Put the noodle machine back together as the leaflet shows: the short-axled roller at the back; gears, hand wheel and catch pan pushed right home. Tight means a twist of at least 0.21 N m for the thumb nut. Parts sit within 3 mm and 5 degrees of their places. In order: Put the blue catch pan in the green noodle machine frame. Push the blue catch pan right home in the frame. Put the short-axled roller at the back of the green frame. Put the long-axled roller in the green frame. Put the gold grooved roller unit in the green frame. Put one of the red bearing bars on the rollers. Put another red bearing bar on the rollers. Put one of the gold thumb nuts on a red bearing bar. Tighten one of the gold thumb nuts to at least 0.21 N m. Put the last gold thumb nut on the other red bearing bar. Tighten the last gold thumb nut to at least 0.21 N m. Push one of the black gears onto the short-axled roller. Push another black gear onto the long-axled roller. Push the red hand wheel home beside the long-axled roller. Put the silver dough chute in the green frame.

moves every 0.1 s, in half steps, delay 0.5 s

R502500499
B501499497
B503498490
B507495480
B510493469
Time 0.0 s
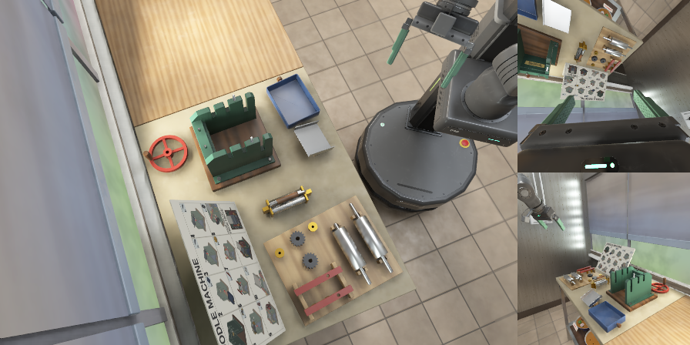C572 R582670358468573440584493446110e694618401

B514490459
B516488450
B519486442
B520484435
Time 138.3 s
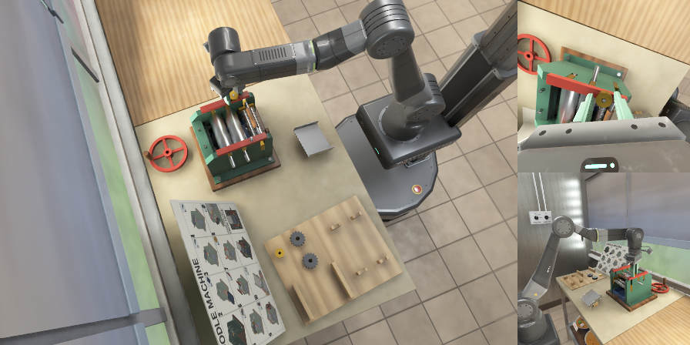C572 R477741387500600500563500577037e569667386

R502498499501388502500
R502498499501388502500
R503498501500388500500
R502498499502388499500
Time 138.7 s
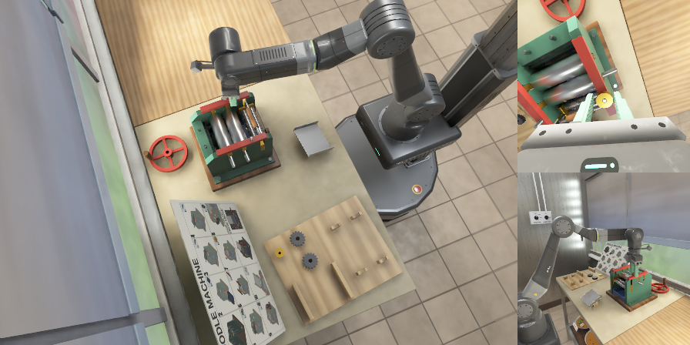C572 R477741387499600500485500599037e569666386

R502498499501388502500
R502500499501388502500
R503498501501388502500
R502498499500388500500
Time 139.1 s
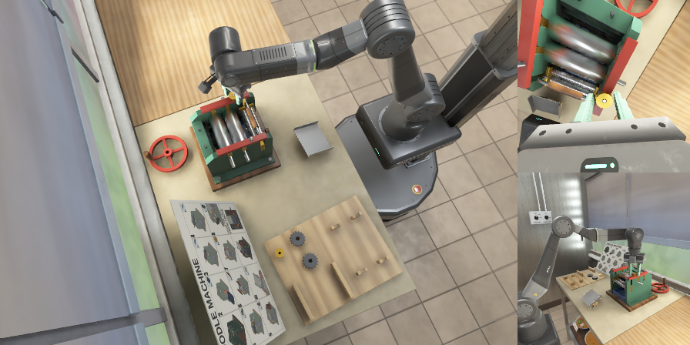C572 R477741387499600499423500563037e569666386

R503498501500388500500
R503500501501396502500
R502498499501434502500
hold
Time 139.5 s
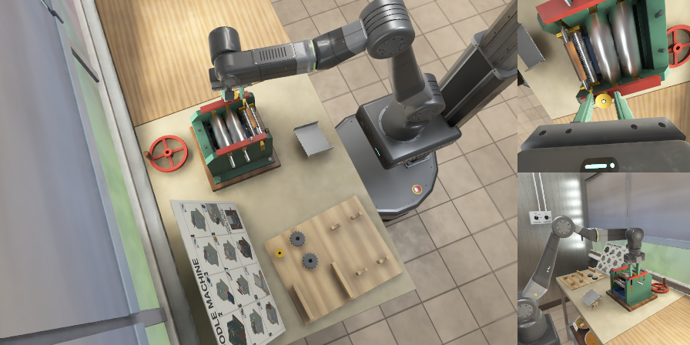C572 R477741387499600500403499475037e569667386

R502498499500496500500
R503498501500500500463
hold
hold
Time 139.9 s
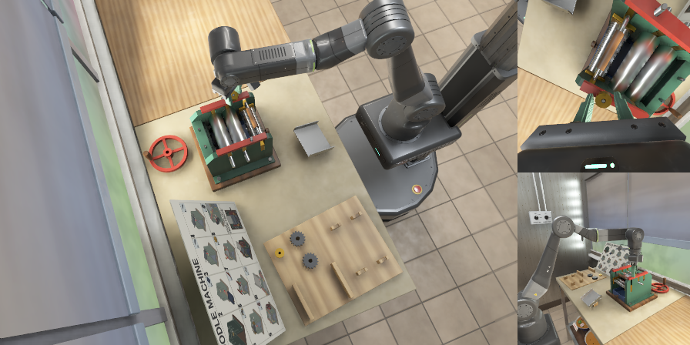C572 R477742387500600499452499412037e569667386

hold
hold
hold
hold
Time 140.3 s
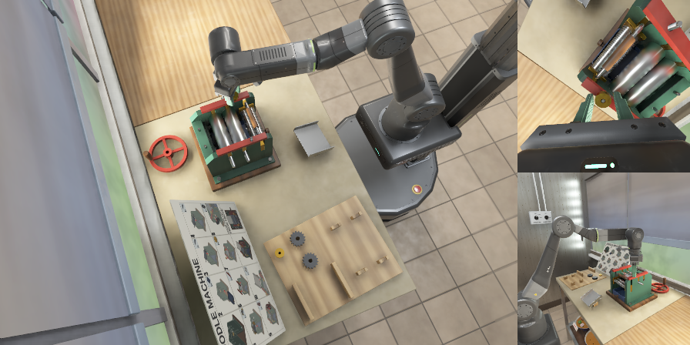C572 R477741387500600499462499408037e569667386

hold
R502500499500544500500
R502500499500588500500
R502500499500606500500
R502500499500608500500
R502500499500608500500
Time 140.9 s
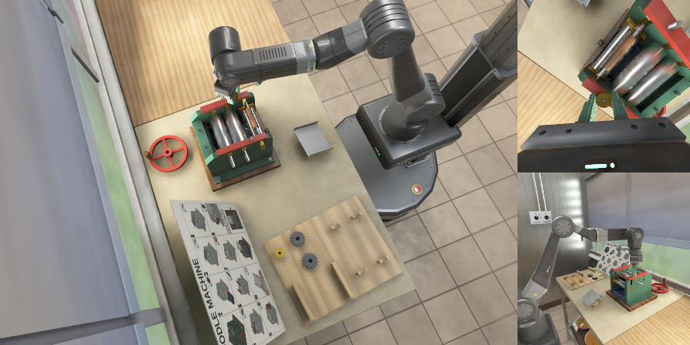C572 R477741387500600500462499408027e569667386

R502500499498606501500
R502500499498606501500
R502500499498608501500
R502500499498608501500
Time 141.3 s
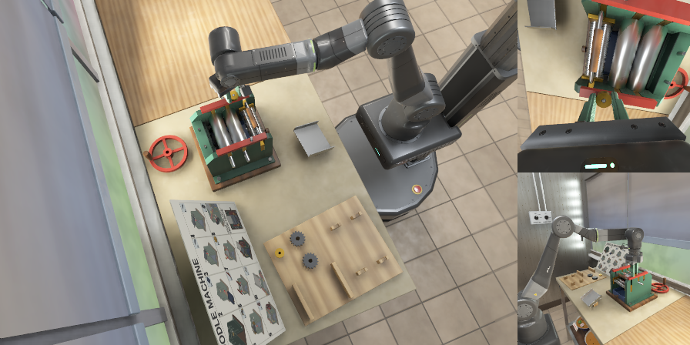C572 R477741387499600500415500447027e569667386

R502500499498608501500
R504500498498608501500
R504500498498608501500
R504500498498606501500
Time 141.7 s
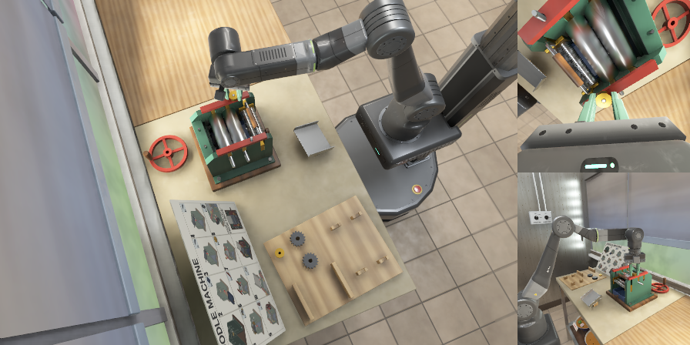C572 R477741387500600500403499524027e569667386

R504500498498606501500
R504500498498608501500
R504500498498608501500
R504500498498606501500
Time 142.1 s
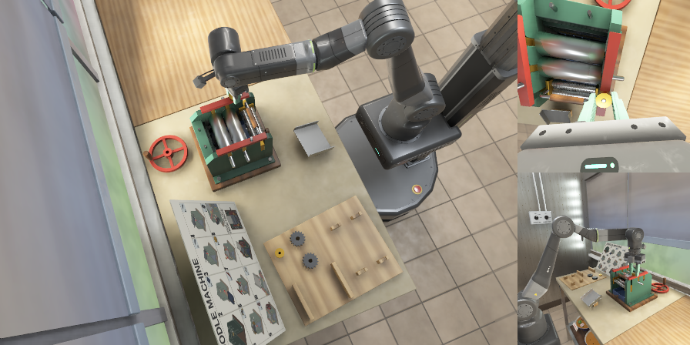C572 R477741387500600500450499587027e569667386

R504500498498606501500
R503500496498598501500
R503500496498588501500
R503500496496574502500
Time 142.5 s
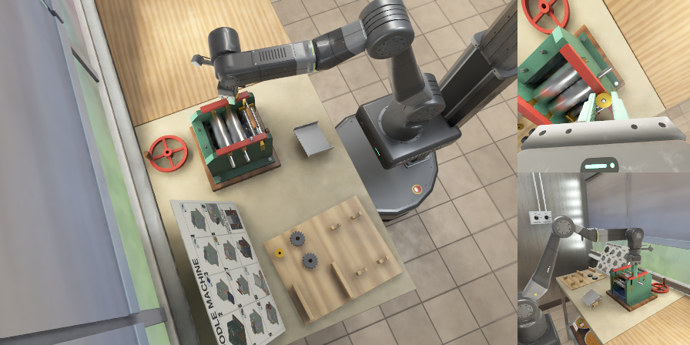C572 R477741388500600501527500596027e569667386

R503500496496558502500
R503500496498534501500
hold
hold
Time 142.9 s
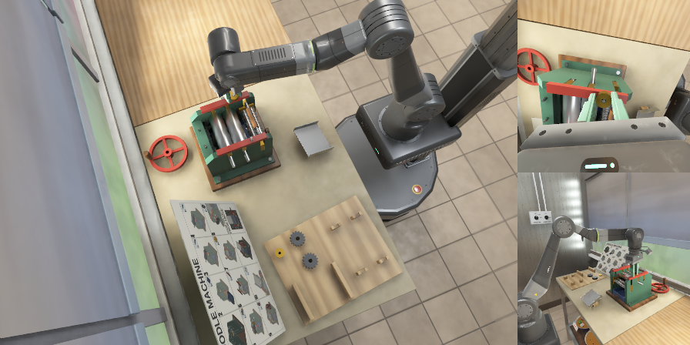C572 R477742388500600501585500552027e569667385

R504500498500504500500
hold
hold
R502498499500500500500
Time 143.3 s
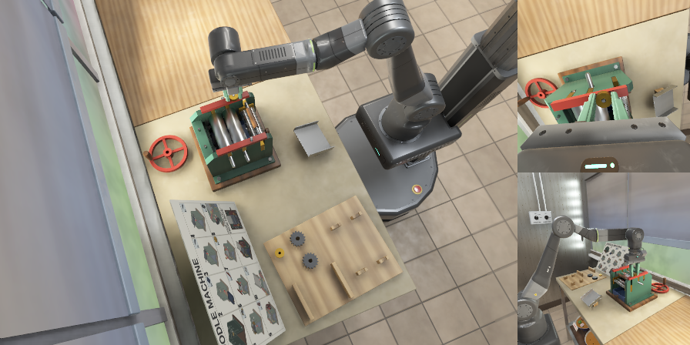C572 R477742388500600500598500521027e569667386

hold
hold
hold
hold
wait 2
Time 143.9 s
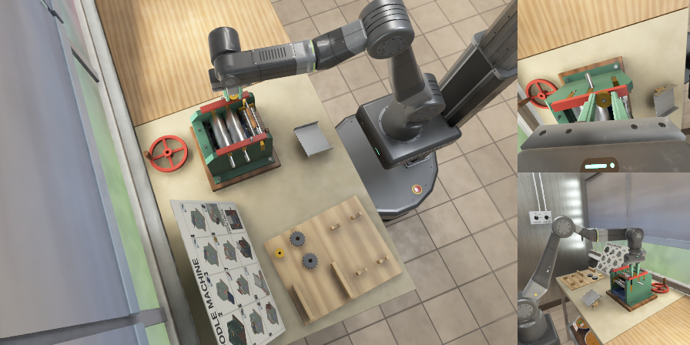C572 R477742388500600500598500520027e569667386

hold
R502498499500500500513
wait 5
R506468495498498501500
R512440488498490501506
R520440477501478502500
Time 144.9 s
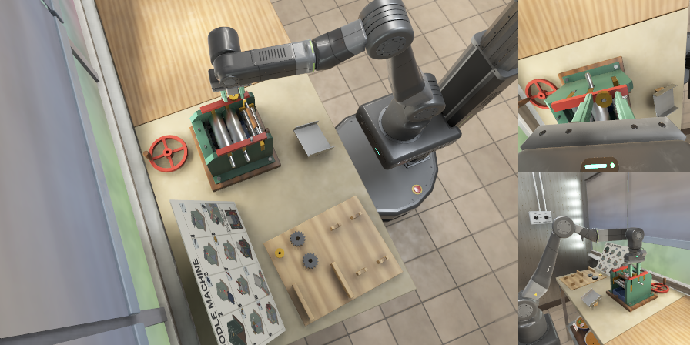C572 R477742387500600500598500520040e569667386

R526462467501468502500
R531476463500462500500
R531480463500460500500
R531482463500462500500
R531482463500462500500
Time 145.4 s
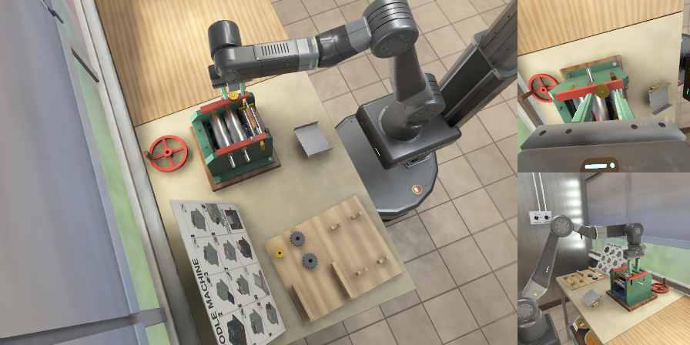C572 R479734386499600499597501525040e571666386

R529482464500462500500
R531484463500460500500
R531486463500462500500
R529490459500462500500
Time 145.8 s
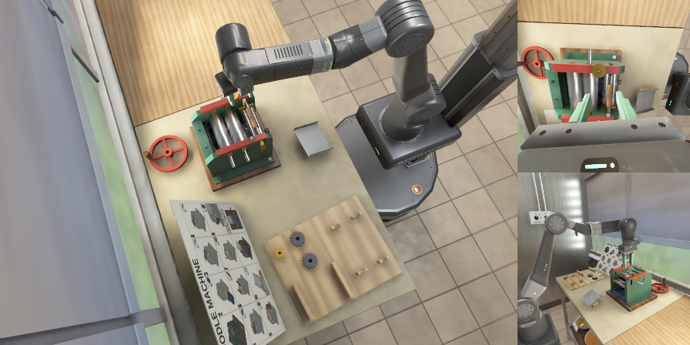C572 R484729379499600500588501548046e577662384

R527494458500462500500
R526498457500462500500
R527502454500462500500
R526504452500462500500
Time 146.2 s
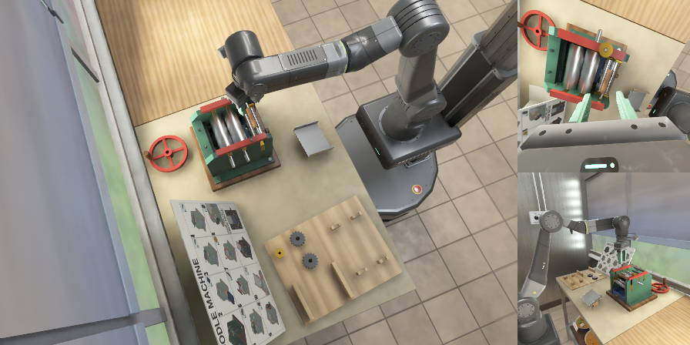C572 R491725370499600500568501574046e583660382

R523508451500460500500
R522512449500460500500
R521518448500462500500
R520520446500462500500
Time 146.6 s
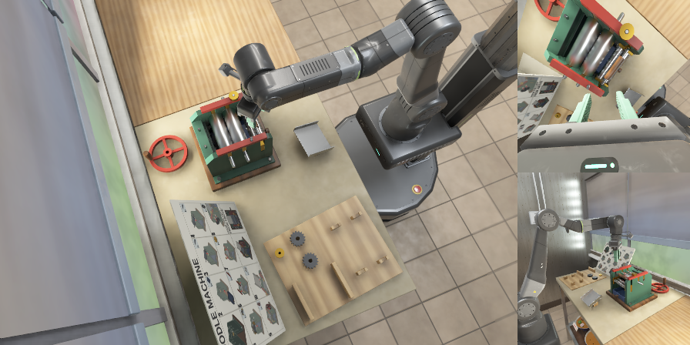C572 R496725361499600500544501590046e587658380

R520524444500462500500
R518526445500464500500
R514524451500468500500
R511522459500474500500
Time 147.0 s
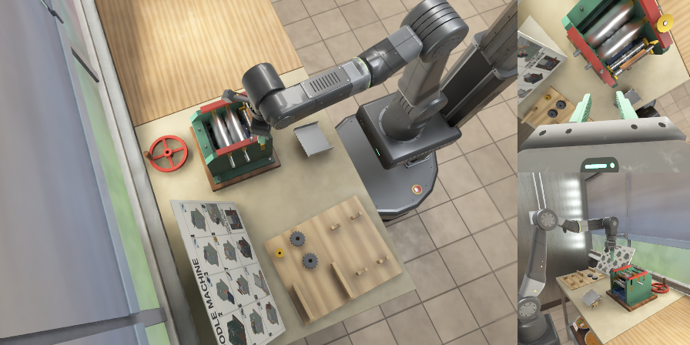C572 R501727351499600500519500598046e589658377

R511522463500478500500
R510522462498476501500
R512528452498470501500
R514534442500464500500
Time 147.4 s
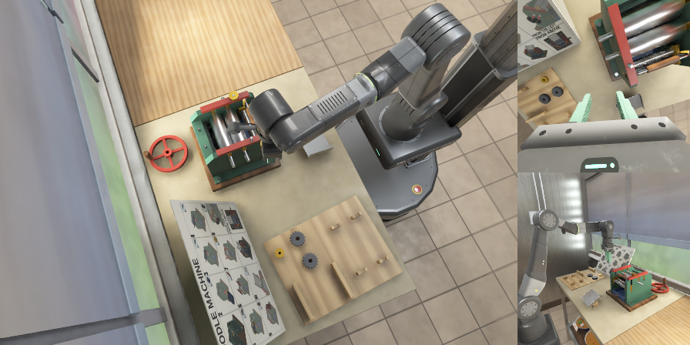C572 R504732339499600500491500600046e590659373

R514538438500462500500
R512538438500462500500
R512538438500462500500
R510538438500462500500
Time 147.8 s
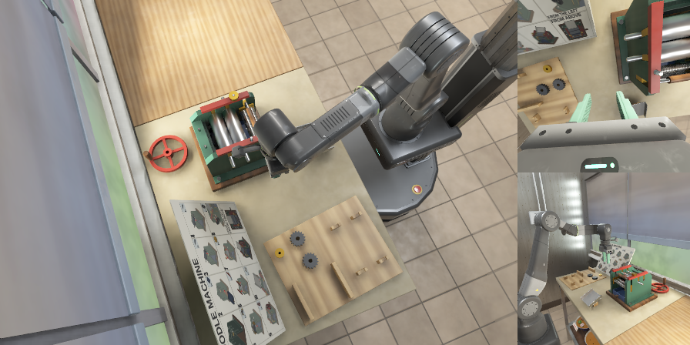C572 R506737330499600500472500596046e589660369

R510538438498462501500
R507538437498462501500
R505536437500460500500
R504536438500460500500
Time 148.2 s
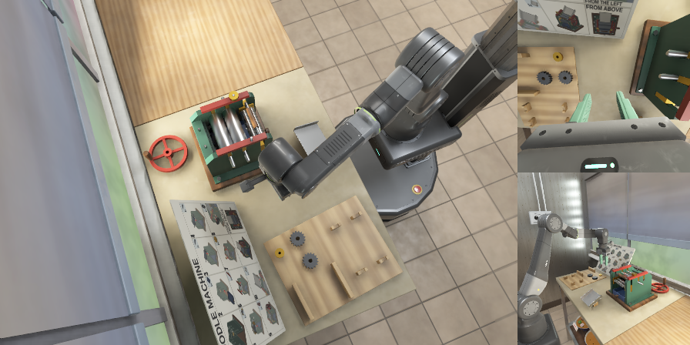C572 R509746315499600500444499583046e587663362

R500536440498462501500
R499536438498462501500
R497536439500462500500
R497538439500462500500
